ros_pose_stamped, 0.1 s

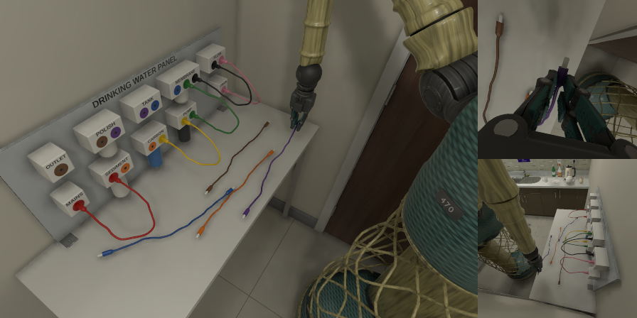R 239 -607 127, -3 -4 -100, -74 67 0, 13. Base. Camera 683 231 867, -17 -67 -72, -98 20 4
pose: {position: {x: 0.2385, y: -0.6073, z: 0.1270}, orientation: {x: 0.408, y: -0.913, z: 0.013, w: 0.023}}
gripper: {position: 0.0133}
base: {forward: 0.0000, left: 0.0000, turn_left: 0.000}

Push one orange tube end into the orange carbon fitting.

pose: {position: {x: 0.2304, y: -0.6028, z: 0.0779}, orientation: {x: 0.404, y: -0.914, z: 0.014, w: 0.023}}
gripper: {position: 0.0000}
base: {forward: -0.0002, left: 0.0000, turn_left: 0.000}
